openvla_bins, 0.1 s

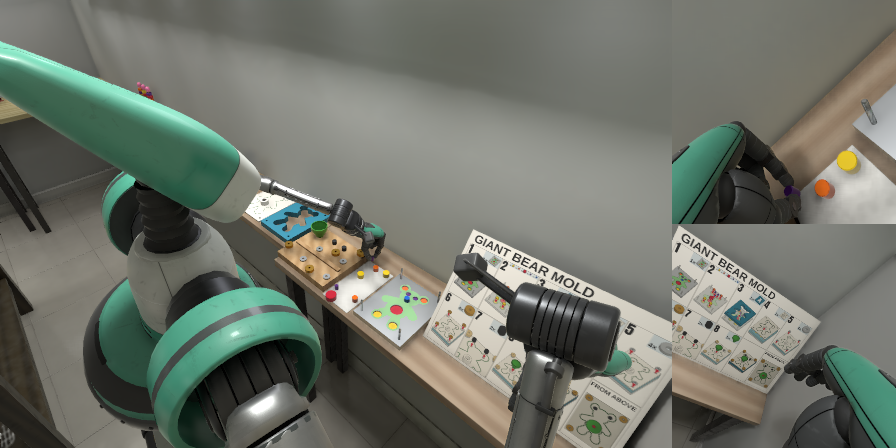R 263 190 467, 3 80 60, 83 -35 43, 96, tips 15 -12 123, 21 106 124, 4 106 125, -13 107 122, -28 104 102. L 113 98 1148, 3 80 60, -83 36 -43, 0, tips 15 -35 124, 16 -58 126, 7 -43 69, -10 -40 61, -21 -40 55. Base. Camera 810, -3 -80 -60

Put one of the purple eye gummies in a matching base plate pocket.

128 128 128 128 128 128 255 128 128 128 128 128 128 128 128 128 128 128 128 128 128 128 134 124 113 128 122 123 0 128 128 128 128 128 128 128 128 127 128 127 127 128 128 127 128 128 128
